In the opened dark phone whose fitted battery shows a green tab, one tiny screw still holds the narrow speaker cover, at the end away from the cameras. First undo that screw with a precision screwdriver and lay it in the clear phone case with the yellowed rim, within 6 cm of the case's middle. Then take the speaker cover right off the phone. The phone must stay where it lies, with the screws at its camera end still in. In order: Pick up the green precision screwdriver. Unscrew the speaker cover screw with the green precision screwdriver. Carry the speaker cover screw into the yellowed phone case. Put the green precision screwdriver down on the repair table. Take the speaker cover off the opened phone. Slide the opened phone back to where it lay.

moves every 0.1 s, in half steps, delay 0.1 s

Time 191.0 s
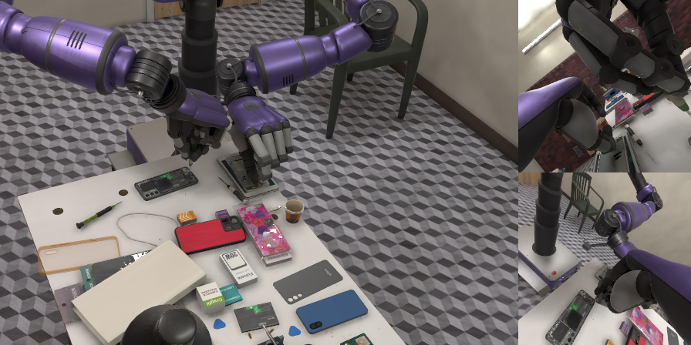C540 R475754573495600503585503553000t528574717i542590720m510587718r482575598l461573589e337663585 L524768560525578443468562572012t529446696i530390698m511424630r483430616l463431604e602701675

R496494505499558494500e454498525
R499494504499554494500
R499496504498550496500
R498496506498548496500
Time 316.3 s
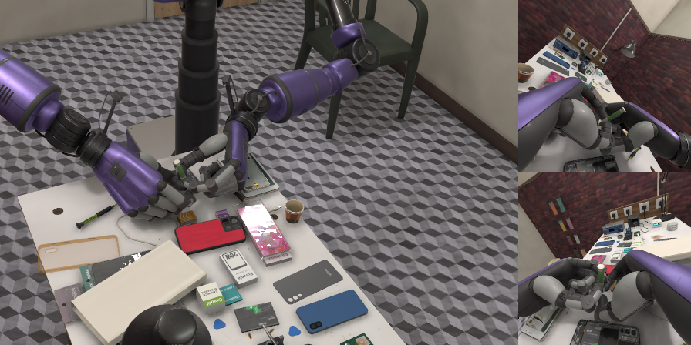C540 R476773551568563538549500413001t530562696i531602698m511576629r483570616l463568604e311676605 L472762549417527451449500586000t529436695i531403698m512421610r482424598l461427589e599746701

L491488498
L490484497
L490484497
L492486497
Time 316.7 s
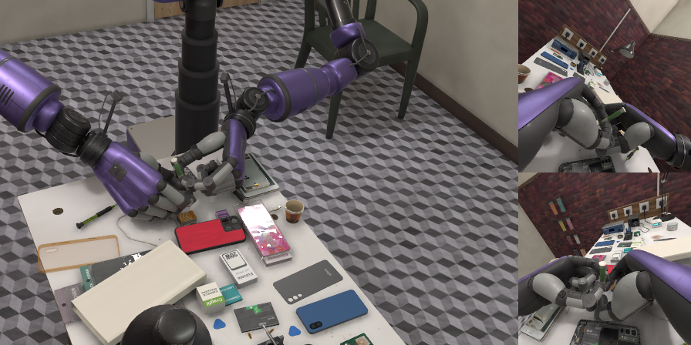C540 R476773551568563538549500413001t530562696i531602698m511576629r483570616l463568604e311676605 L470759548417527451449500586000t529436695i531403698m512421610r482424598l461427589e597745699

L494490498
L496492499
L497494500
Rm499500501
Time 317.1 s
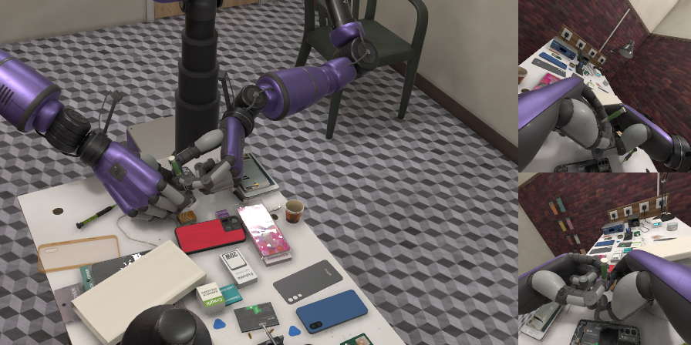C540 R476773551568563538549500413001t530562696i531602698m511576629r483570616l463568604e311676605 L469758547417527451449500586000t529436695i531403698m512421610r482424598l461427589e597744698

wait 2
L497496500
L497494500
Ri501500500m499500500 L496494502
L496494502
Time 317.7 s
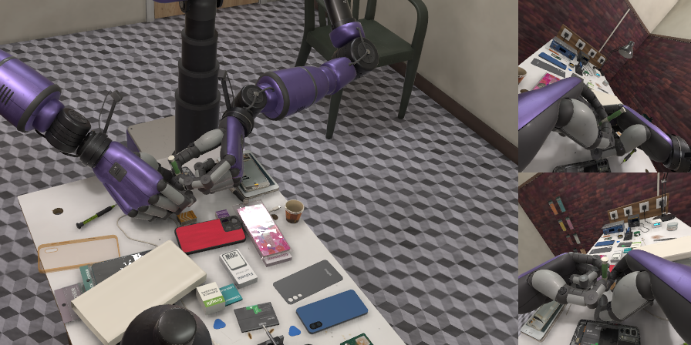C540 R476773551568563538549500413000t530562696i531602698m510576630r483570616l463568604e311676605 L469757547417527451449500586000t529436695i531403698m512421609r482424598l461427589e597743698

hold
hold
hold
Ri501500500m499500500 L500500503
L500502503
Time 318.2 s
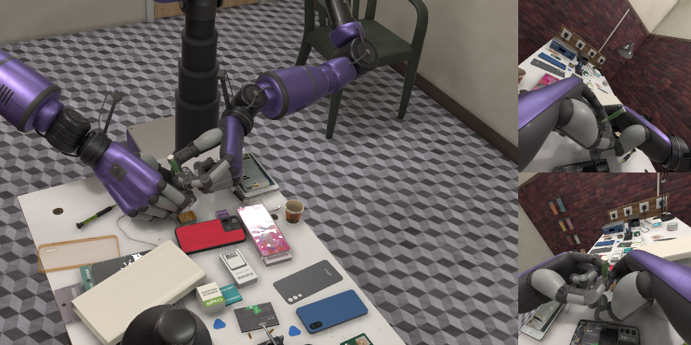C540 R476773551568563538549500413000t530562696i533602698m509576630r483570616l463568604e311676605 L469757547417527451449500586000t529436695i531403698m512421610r482424598l461427589e597743697

L500502503
L500502503e499494494
hold
hold
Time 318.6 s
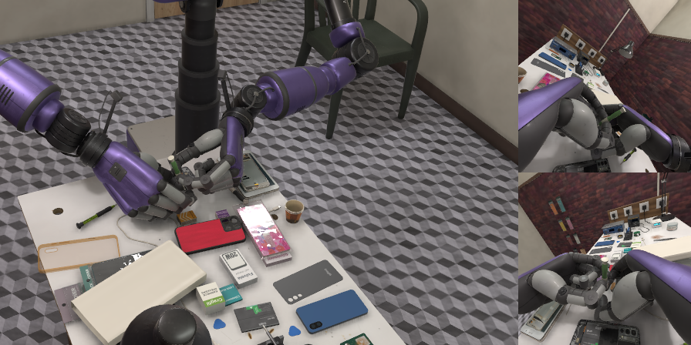C540 R476772551568563538549500413000t530562696i534602698m509576630r483570616l463568604e311676605 L469758547417527450449500586000t529436695i531403698m512421609r482424598l461427589e597743698

hold
L499498502
Rt500504500i499496500m501500500
Rt500505500i499495500
Ri499495500
Rt500504500i500495500
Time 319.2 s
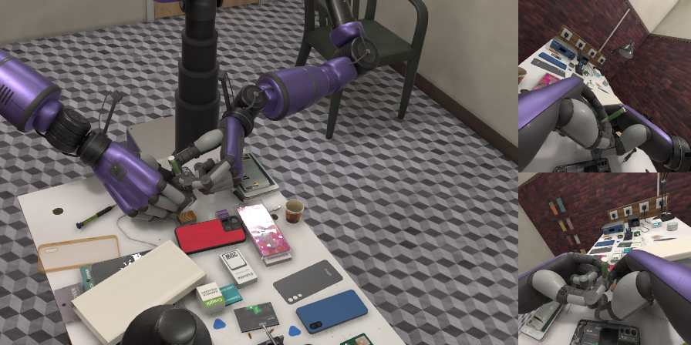C540 R476773551568563538549500413000t530566696i533599699m510576630r483570616l463568604e311676605 L469758547417527451449500586000t529436695i531403698m512421610r482424598l461427589e597743697

Rt500503500i501494500
Rt500504500
Rt500500499i500499499
Rt500502499i500498498m500500497r500501497l500500498
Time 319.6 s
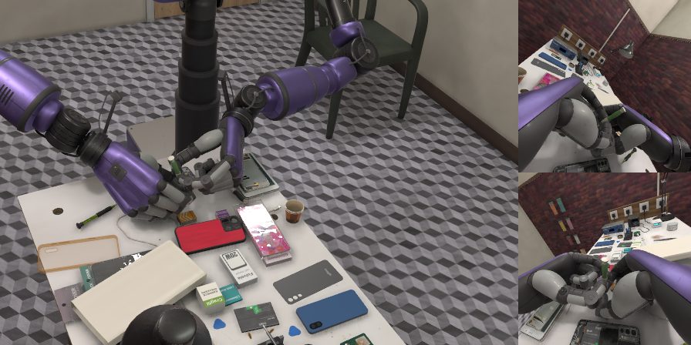C540 R476773551568563538549500413000t530569696i533594699m510576630r483570616l463568604e311676605 L469758547417527451449500586000t529436695i531403698m512421609r482424598l461427589e597743697

Rm501499494r500500495l501500495
Rt500503499i499497499r500500495
Rm501500494r500500495l501501496
Rm501500495r500501495l501501496
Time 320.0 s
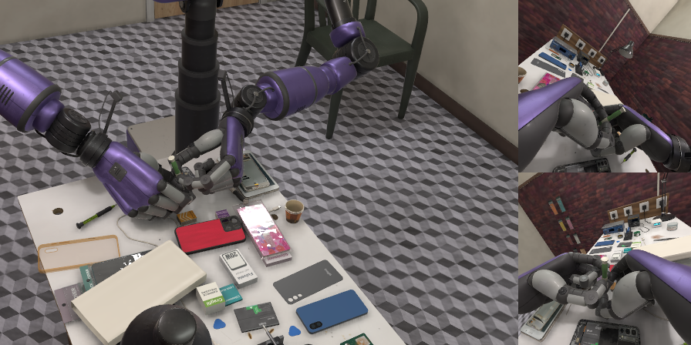C540 R476773551568563538549500413000t529570696i533594698m511575624r483570611l463568600e311676605 L469758547417527451449500586000t529436695i531404698m512421610r482424598l461427589e597743697

Ri500497499m500500495r500501495l501501496
Ri500498499m500501496r499501496l500501497
Rm500502498r499502498
Rm500501500
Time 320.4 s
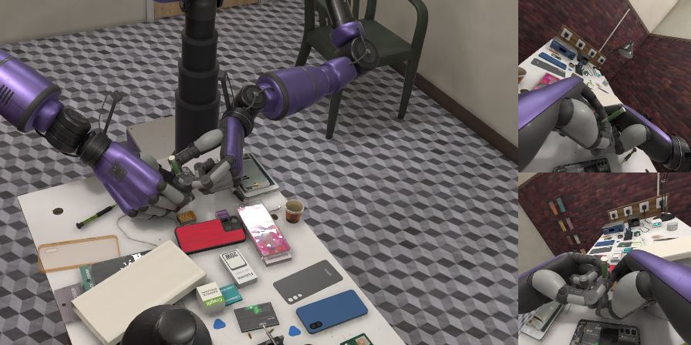C540 R476773551568563538549500413000t529571695i532592698m511576618r483571605l463570595e311676605 L469758547417527451449500586000t529436695i531404698m512421610r482424598l461427589e597743697

Rr500501500l501500501
Rm500500501r500500501
hold
hold
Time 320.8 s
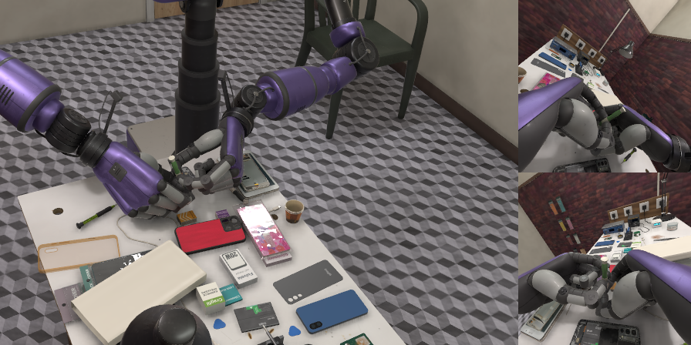C540 R476773551568563538549500413000t529571695i532593698m512577618r483572605l463570595e311676605 L469758547417527451449500586000t529436695i531404698m512421610r482424598l461427589e597743697

hold
hold
L499496502
L499494502
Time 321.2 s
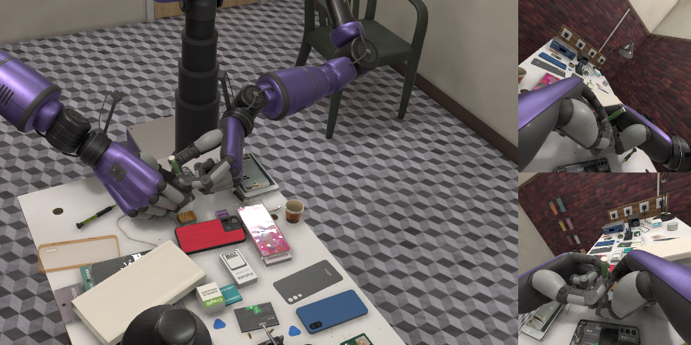C540 R476773551568563538549500413000t529571695i532593698m512577618r483572606l463570596e311676605 L469758547417527451449500586000t529436695i531404698m512421610r482424598l461427589e597743697

L498492503
L496492502
L497492500
L497492500
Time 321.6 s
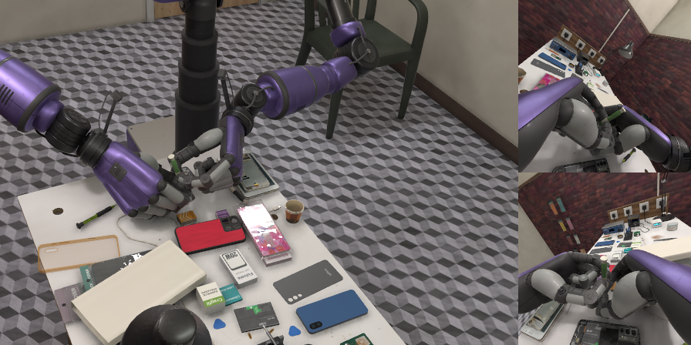C540 R476772551568563538549500413000t530571695i532592698m512577618r483572606l463570596e311676605 L469757547417527451449500586000t529436695i531403698m512421610r482424598l461427589e597743697

L497492500
L497490500
Ri500498499 L497490500
L497490500
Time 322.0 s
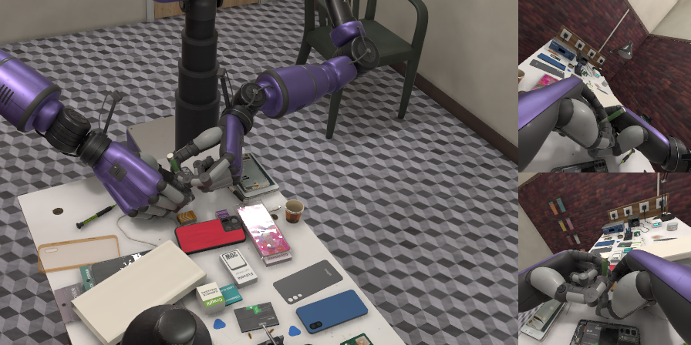C540 R476773551568563538549500413000t529571695i532593698m512577618r483572606l463570596e311676605 L469755546417527451449500586000t529436695i531403698m512421610r482424598l461427589e597742696

Rr500501499 L497492500
Rt500502499m500500499l500500499 L499494502
hold
Rm499500500
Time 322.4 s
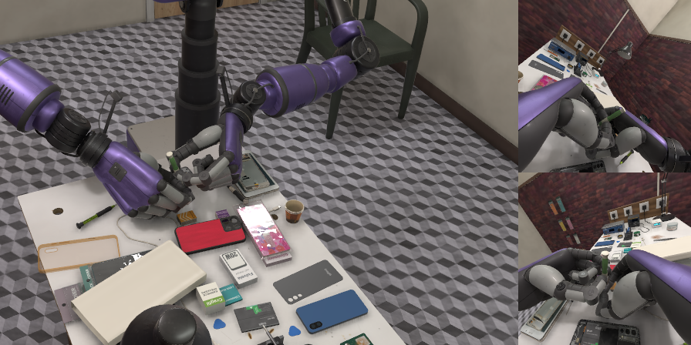C540 R476773551568563538549500413000t529571695i532593698m512577618r483572605l463570595e311676605 L468754546417527451449500586000t529436695i531403698m512421610r482424598l461427589e597741696

Rl501500500
Rm500500501r499500501l501500501 L500496503
Rt500501500m500500501 L504482505
Ri501498499m499500501 L508466509e517476488
L512448511e526462482
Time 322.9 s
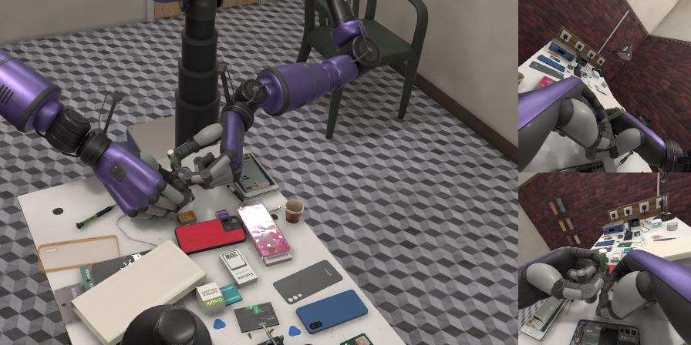C540 R476773551568563538549500413000t529570695i532593698m511577618r482573606l462570596e311676605 L469752547417527450448500586000t529436695i531403698m512421610r482424598l461427589e598741696

L512436511e530456480
Rr501500500 L507430510e528452479
L503430510e525450476
L501428508e521452476
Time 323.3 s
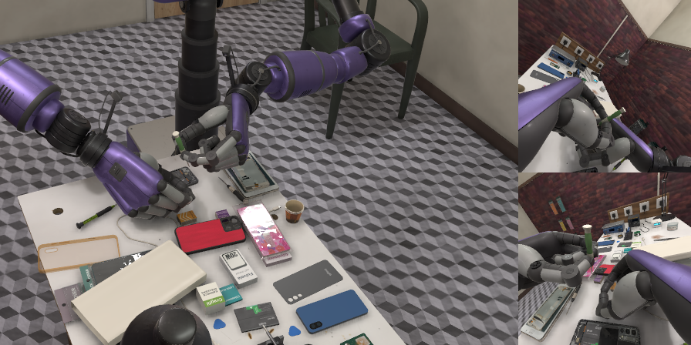C540 R476772551568563538549500413000t529570695i533593698m510577619r483573606l462570596e311676605 L472738549418527450448500585000t529436695i531403698m512421610r482424598l461427589e604734693

L502430507e520452477
Rt500501499 L501430506e517452480
Rr499500500 L501430506498502499500e516452482
L500436507e515456484
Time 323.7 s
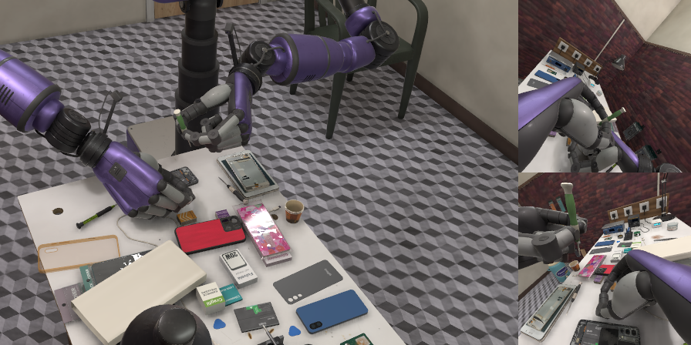C540 R476772551568563538549500413000t529570695i533593698m510577619r483573606l462570596e311676605 L473721550418527450448500585000t529436695i531403698m512421610r482424598l461427589e608722688

L500446507e514464485
R499498502 L501456506
L499466504
L499480502
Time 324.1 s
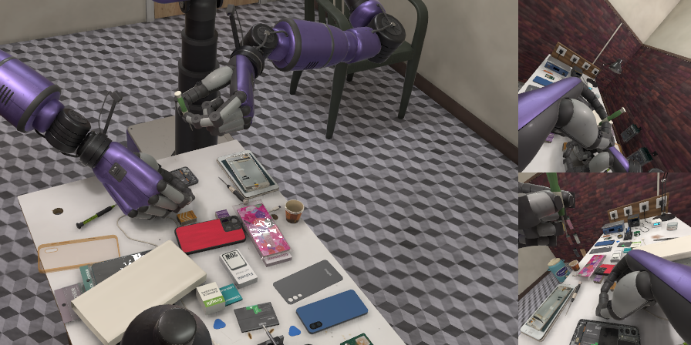C540 R476773551568563538549500413000t529570695i533593698m510577619r483573606l462570596e310676605 L473711551418528450448500585000t529436695i531403698m512421609r482424598l461427589e610716685

L498494503
hold
hold
R489484494
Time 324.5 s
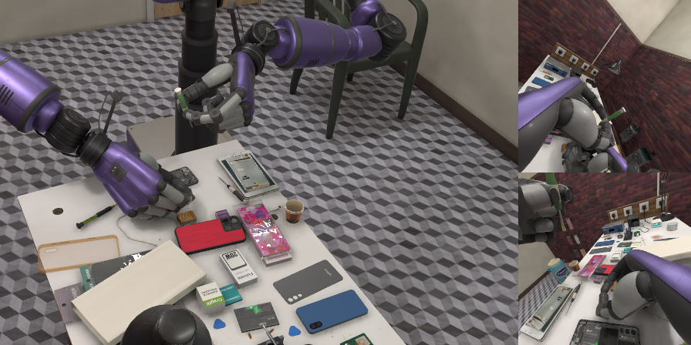C540 R476773551568563538549500413000t529570695i533593698m510577619r483573606l462570596e310676605 L473711551418527450448500586000t529436695i531403698m512421610r482424598l461427589e611715685

R476470485
R460460470498502503500
R451462461497504508500r501500500
R448472456496508512500e497476500
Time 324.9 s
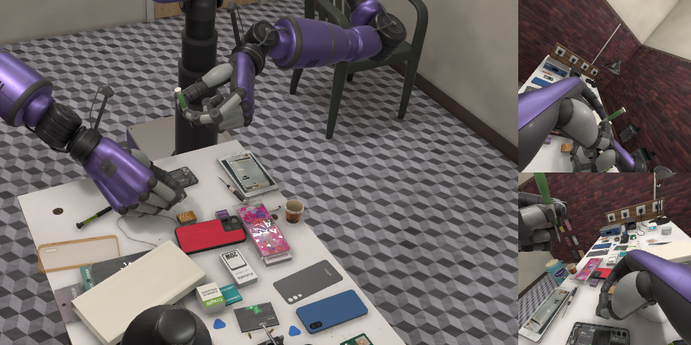C540 R468766545567565535547500411000t529570695i533593698m510577619r483573606l462570596e306672608 L473711551418527450449500586000t529436695i531403698m512421610r482424598l461427589e611716685

R449484457496510515500e502486497 L499498502
R448492456495512516500
R445492454494512518500r499500500
R443490453493512520500
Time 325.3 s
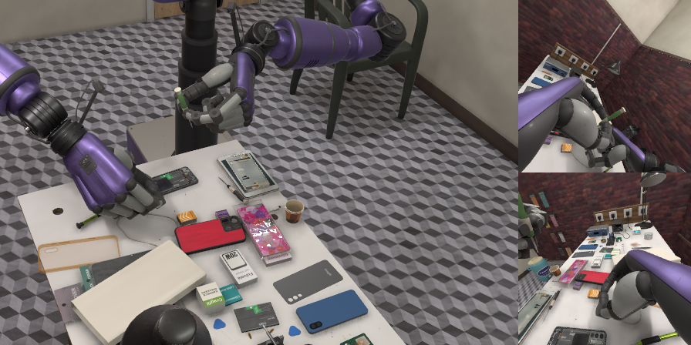C540 R458765536563572529539502408000t529570695i533593698m510577619r484573606l463570596e303668611 L473711551418527450449500586000t529436695i531403698m512421610r482424598l461427589e610715685

R443490450493512520500
R443494450493514520500
R443494450493514520500
R443496453491512518500m499500500
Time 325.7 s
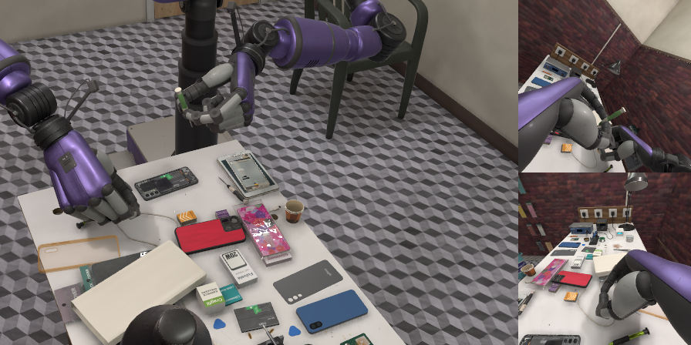C540 R445764524555581519529503404000t529570695i533593698m510577619r483572606l462570596e300666615 L473711551418527450448500586000t529436695i531403698m512421610r482424598l461427589e610715686

R443498453492512517500
R443506453494510515500
R440514453495508514500i501499499 Lt502491497i502512493
R440518453496508512500
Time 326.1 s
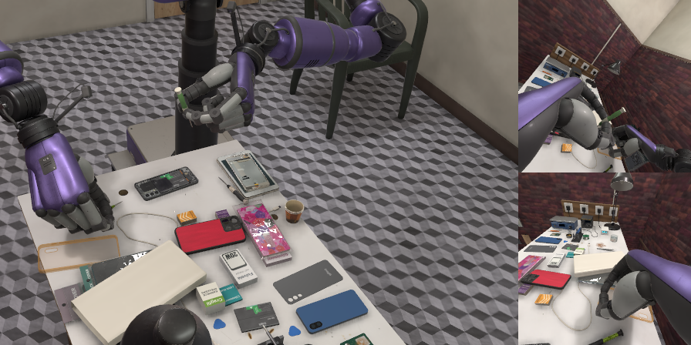C540 R432765512546588511521501402000t529570695i533593698m510577619r483572606l462570596e299666616 L473711551418527450448500586000t529436695i531404698m512421609r482424598l461427589e610715686

R441518456496506509500
R449524462495506506500
R459530472495506506500e526498469
R476534485
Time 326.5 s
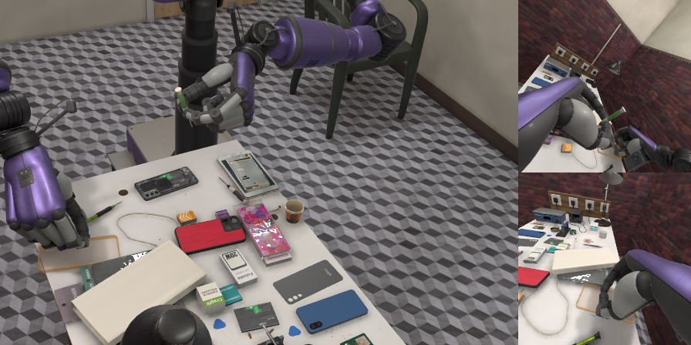C540 R418772502541591508517501401000t529570695i533593698m509577619r483572606l462570596e299666615 L473711551418527450448500586000t529436695i531404698m512421609r482424598l461427589e611715685

R492532494
R499524502i500498499m501500500l500499500
R499508502499502502500l500499500
Rl500501500
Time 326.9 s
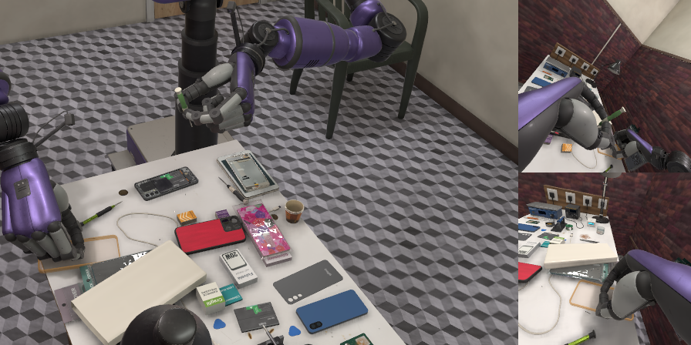C540 R417777501541591507516500401000t529570695i533593698m510577619r483572606l462570596e301667614 L473711551418527450448500586000t529436695i531404698m512421609r482424598l461427589e610715685

R499496504l500501500
Ri501498500
Rt500499500i501500500m501500502r500499501l501499501
Rt500493501i500507500m501500504r500499503l500500503
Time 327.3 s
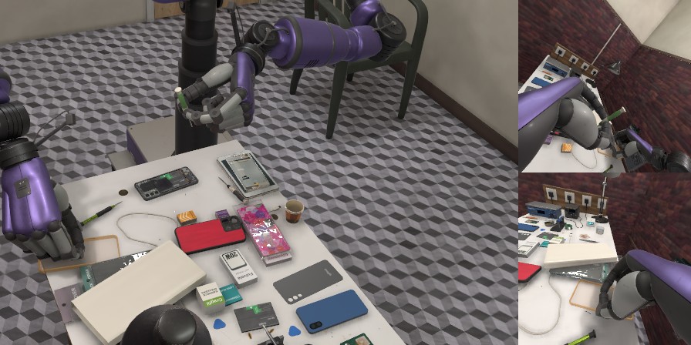C540 R417777501540591506516500401000t529570695i534593698m510577619r483572606l462571596e301666614 L473711551418527450448500586000t529436695i531404698m512421609r482424598l461427589e611715685

Rt500488501i498513500m500500510r500500503l500500503
Rt500488500i497513500m500500509r500500504l500500503
Rr500500504l501500503
Rt500497500m500500502r500500504l501500503
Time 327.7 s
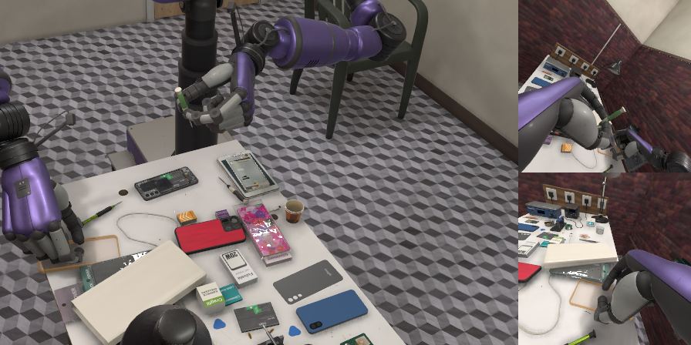C540 R417777501540591506516500401007t529558695i532606698m511576629r483572610l461570600e301667614 L473711551418527450448500586000t529436695i531404698m512421609r482424598l461427589e611715685

Ri499501500r500500503
Ri499500500r500499503l501499502
hold
hold
Rl501499501
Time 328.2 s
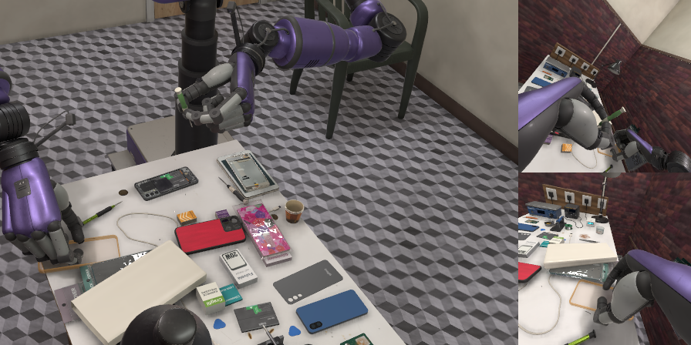C540 R417777501540591507516500401010t529556696i530608698m511576630r483571615l462569603e301667614 L473711551418527450448500586000t529436695i531404698m512421609r482424598l461427589e611715685

hold
R499482504 L497510500501500498500
R501458508 L494526498e494504501
R506432515499498502500 L491542496502500497500
R516414525500492503500 L491556496502500497500
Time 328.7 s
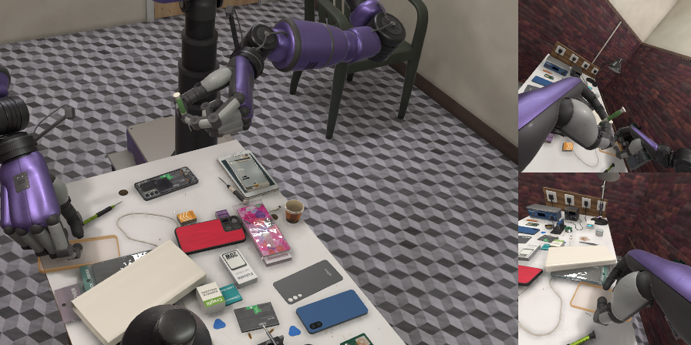C540 R417771502540591506516499401010t529556696i530608698m511576630r483571616l463568604e299666616 L472715550418529451449500586000t530436695i531404698m512421609r482424598l461427589e610716685

R524408531500488503500 L489566494504498495500e482526501
R531412538502482501500 L490568493504498495500e480522500
R538414543503478502500 L488564493502500494500e478522499
R538414543503478502500 L488564493502498494500e477522500
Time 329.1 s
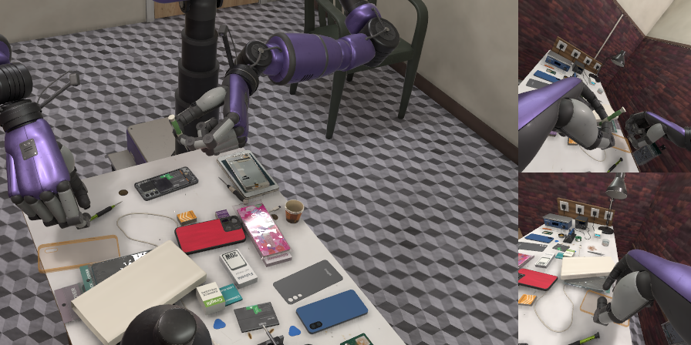C540 R423752509538592508524498403010t529556696i530608698m511576630r483571616l463568604e296664620 L470729548419533452449500586000t530436695i531404698m512421609r482424598l461427589e606720686

R535420541503480502500 L489560494504498495500
R530430537503482502500 L492552494504498495500
R524444528502484501500 L492544497504498495500
R520456523503486500500 L494534498e486506495
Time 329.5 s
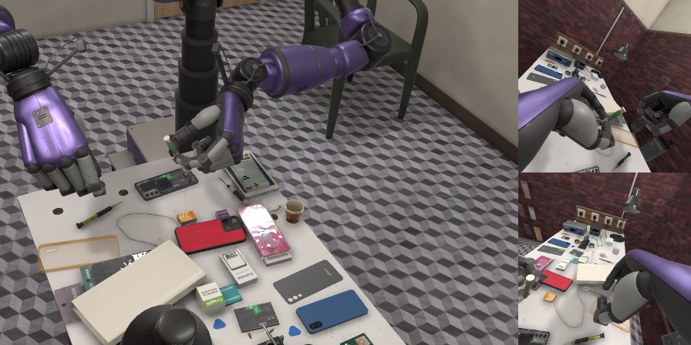C540 R429736517534593512536499407010t529556696i530608698m511576630r483571616l463568604e296662620 L468743546420536452449500586000t529436695i531404698m512421610r482424598l461427589e602725686

R512472517 L496518499e492498494
R504488508503496500500 Le494496495
R501496506
hold
